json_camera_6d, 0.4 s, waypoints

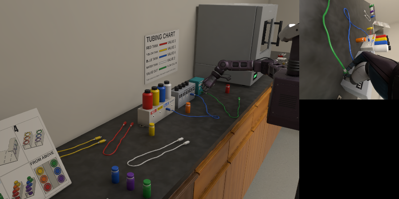R 354 -48 1826, -33 65 68, -59 43 -69, 2, tips 13 29 104, 13 50 106, 6 37 55, -9 35 49, -18 35 44. Base. Camera 653, 1 -94 -35
{"arm": {"position": [0.354, -0.048, 1.826], "rotation": [0.741, 0.626, -0.241, -0.585, 0.428, -0.689], "gripper": 0.002, "thumb": [0.013, 0.029, 0.104], "index": [0.013, 0.050, 0.106], "middle": [0.006, 0.037, 0.055], "ring": [-0.009, 0.035, 0.049], "little": [-0.018, 0.035, 0.044]}, "base": [0.000, 0.000, 0.000]}

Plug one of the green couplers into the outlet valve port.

{"arm": {"position": [0.322, -0.043, 1.832], "rotation": [0.767, 0.612, -0.193, -0.538, 0.450, -0.713], "gripper": 0.000, "thumb": [0.013, 0.036, 0.102], "index": [0.014, 0.043, 0.104], "middle": [0.006, 0.038, 0.054], "ring": [-0.009, 0.036, 0.048], "little": [-0.018, 0.035, 0.044]}, "base": [0.000, 0.000, 0.000]}
